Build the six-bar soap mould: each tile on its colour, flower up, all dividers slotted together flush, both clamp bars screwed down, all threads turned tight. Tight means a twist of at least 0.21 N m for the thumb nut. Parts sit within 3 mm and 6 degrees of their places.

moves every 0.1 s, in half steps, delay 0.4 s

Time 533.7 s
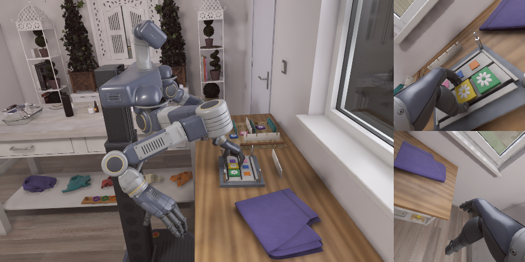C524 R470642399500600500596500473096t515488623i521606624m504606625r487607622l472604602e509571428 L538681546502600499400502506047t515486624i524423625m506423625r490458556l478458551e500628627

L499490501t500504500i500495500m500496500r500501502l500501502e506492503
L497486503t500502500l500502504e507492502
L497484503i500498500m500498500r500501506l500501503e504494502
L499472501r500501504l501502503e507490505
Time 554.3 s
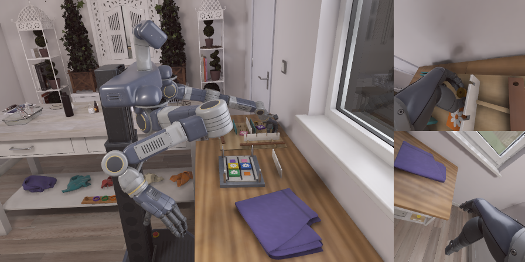C524 R470642399500600500596500473096t515488623i521606624m504606625r487607622l472604602e509571428 L612686640500600500422500437022t515473624i524436625m506436625r490460566l479461559e515612622

Lm500506498r500500497
Li499506499r500500497l501499498
Ll501499498
Lr500500497l501499498
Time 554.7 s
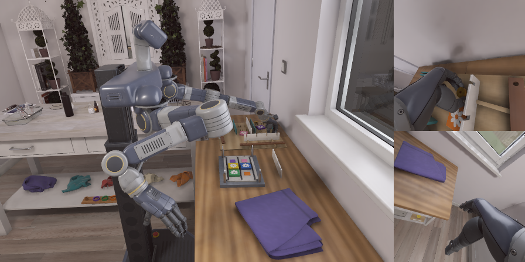C524 R470642399500600500596500473096t515488623i521606624m504606625r487607622l472604602e509571428 L612686640500600500422500437021t515471624i524435625m506436625r490460564l479461558e515612622

Lr500499497l500500498
L497496500
L497490500r500499497l500500498
L497478500
L497464500
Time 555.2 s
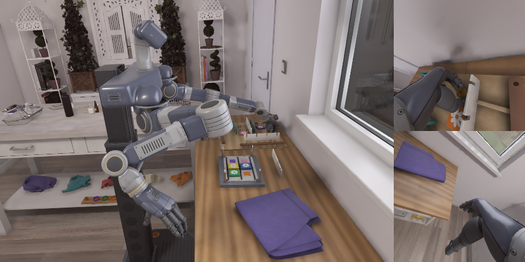C524 R470641399500600500596500473096t515488623i521606624m504606625r487607622l472604602e509571428 L612686640500600500422500437020t515471624i523436625m506437625r490460560l479460555e515612622

L492446494r500499499l500499499e493470528
L487424480500504500500
L472430455500512500500
L457460423499522501500r500499499
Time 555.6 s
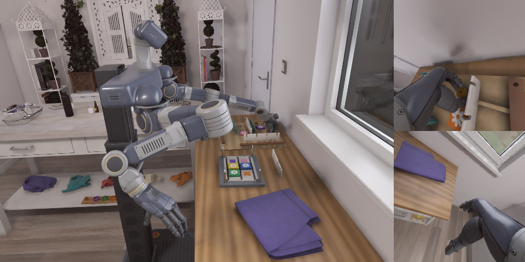C524 R470642399500600500596500473096t515488623i521606624m504606625r487607622l472604602e509571428 L612684640500600500422500437020t515471624i523436626m506437625r490459557l478459552e514611623

L447492403499530501500e469498534
L444510397500532500500e472504526
L444518397500530500500e477514516
L445522395499530501500e487514506
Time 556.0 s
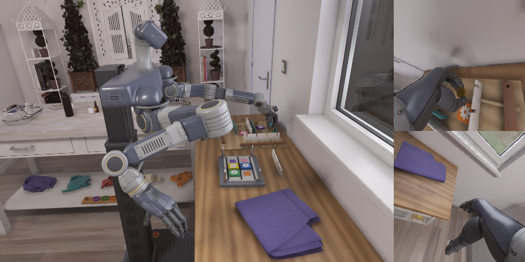C524 R470641399500600500596500473096t515488623i521606624m504606625r487607622l472604602e509571428 L609670635501600501420501441020t515471624i523436626m506437625r490458556l478459552e510604632

L449524403499530501500
L454528417500526500500
L465532437500520500500
L476536459499514501500
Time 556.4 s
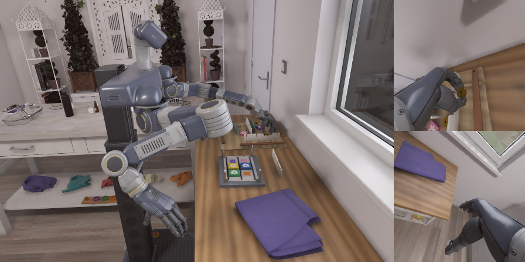C524 R470642399500600500596500473096t515488623i521606624m504606625r487607622l472604602e509571428 L597671613501600501408501460020t515471624i523436626m506437625r490457556l478458551e503605638

L488530478e503512492
L496516493
L497504500
hold
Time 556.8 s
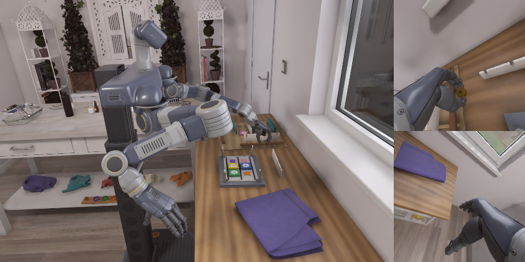C524 R470642399500600500596500473096t515488623i521606624m504606625r487607622l472604602e509571428 L588677595501600501402501479020t515471624i523436626m506437625r490457556l478458551e501610638

hold
hold
hold
hold
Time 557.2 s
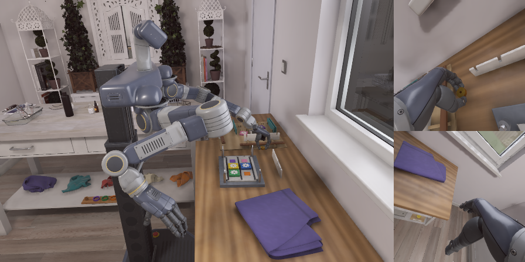C524 R470642399500600500596500473096t515488623i521606624m504606625r487607622l472604602e509571428 L586682592500600500402500481020t515471624i523436626m506437625r490457556l478458551e501612637

L500500503
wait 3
L499500501
L499506501
L499510501499500499500
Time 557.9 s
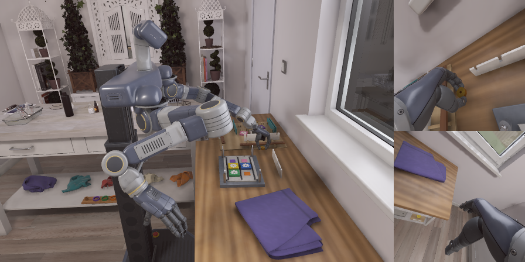C524 R470642399500600500596500473096t515488623i521606624m504606625r487607622l472604602e509571428 L586682592500600500402500481020t515471624i523436626m506437625r490457556l478458551e501612637

L499510501
L499510501
L497510500
L497510500t500491498i500506498l500500499
L499508501
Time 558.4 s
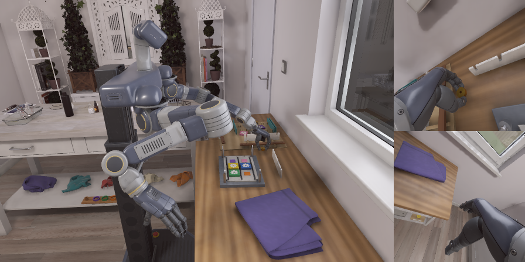C524 R470642399500600500596500473096t515488623i521606624m504606625r487607622l472604602e509571428 L586684592500600500402500481020t515471624i523436626m506437625r490457556l478458551e501613637

L500508500
L497506500
L497504500
hold
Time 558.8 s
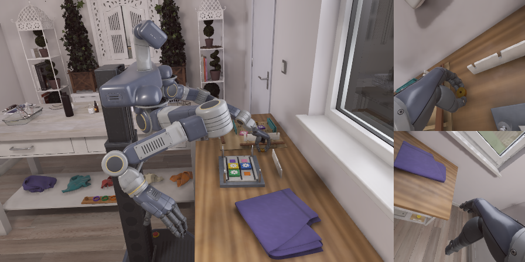C524 R470642399500600500596500473096t515488623i521606624m504606625r487607622l472604602e509571428 L586686592500600500402500481020t515472624i524436625m506437625r490457556l478458551e501614636

hold
Li499504499m500504499
Lt500496499i500502499m500502499
L499496501t500501500i500499500m500499500
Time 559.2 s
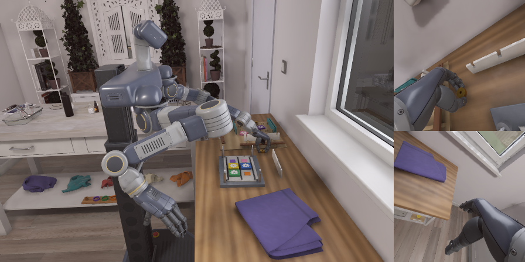C524 R470642399500600500596500473096t515488623i521606624m504606625r487607622l472604602e509571428 L586688592500600499402500481020t515472624i524437625m506437625r490457556l478459551e501615636

L499494501t500502500i500498500m500498500
L499492501t500503500i500497500m500497500
L497490500t500504500i500496500m500496500
L497482500t500506500i500493500m500492500r500502502l500501501
L499474501r500502506l501502505e505482506
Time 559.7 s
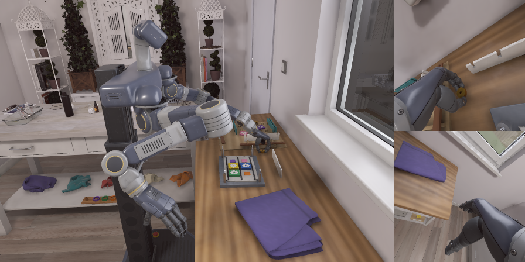C524 R470642399500600500596500473096t515488623i521606624m504606625r487607622l472604602e509571428 L586688592500600500402500481022t515473624i524436625m506436625r490457556l478459551e501615636

L499470501r500501505l501501504
L499470501i500498500r500501503l500500505
L499478501t501500500r500500505l500501504
L499488501l501501504
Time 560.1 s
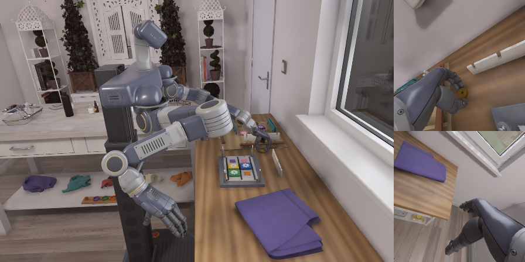C524 R470642399500600500596500473096t515488623i521606624m504606625r487607622l472604602e509571428 L586685592501600500402500481031t514477624i524431625m507431625r490458556l478459551e500614637

Lr500500504
hold
Ll500500501
hold
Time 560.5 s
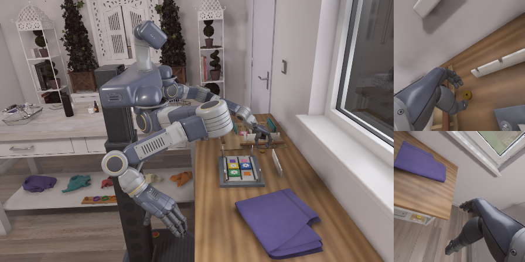C524 R470642399500600500596500473096t515488623i521606624m504606625r487607622l472604602e509571428 L586679592501600500402501481038t515480624i524427625m507427625r490460562l478460557e501611638

L497496503t500504500i500495500m500495500
L499486511500502500500t500512500i500488500m500488500
L504474526
L510470550500506500500
L516474574500510500500e479472524
L521476594500510500500e479470524
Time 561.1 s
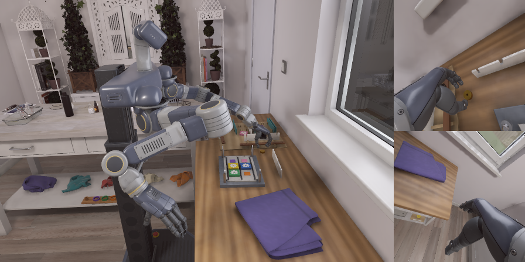C524 R470642399500600500596500473096t515488623i521606624m504606625r487607622l472604602e509571428 L586679592500600500402500481039t515480624i524426625m507426625r490460566l479461560e501610638

L523480606500512500500e481476520
L526482612500512500500e485486513
L525488610501512499500e490500507
L521504597501512499500e497516497
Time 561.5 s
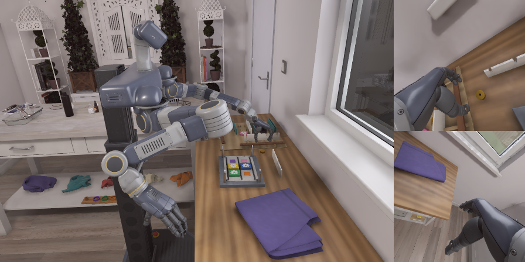C524 R470641399500600500596500473096t515488623i521606624m504606625r487607622l472604602e509571428 L590673605500600500401500487061t515491624i524415625m507415625r490460566l479461560e496604644

L519520580500512500500e509526486
L512532552e512526484
L503538524e509524486
L500526508
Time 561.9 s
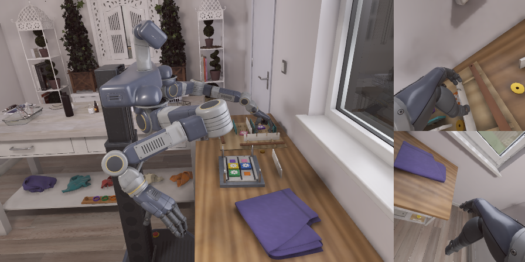C524 R470642399500600500596500473096t515488623i521606624m504606625r487607622l472604602e509571428 L595670630500600500400500495062t515492624i524415625m507415625r490460566l479461560e494604645

L499510501
hold
L497500500
hold
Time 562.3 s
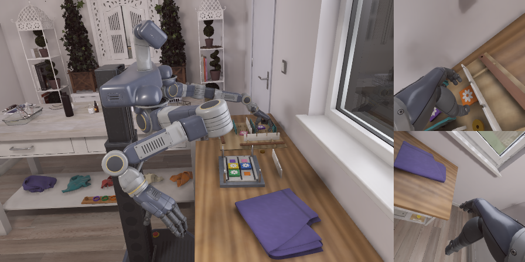C524 R470641399500600500596500473096t515488623i521606624m504606625r487607622l472604602e509571428 L598676639500600500400500500062t515492624i524415625m507415625r490460566l479461560e496608643

hold
hold
hold
hold
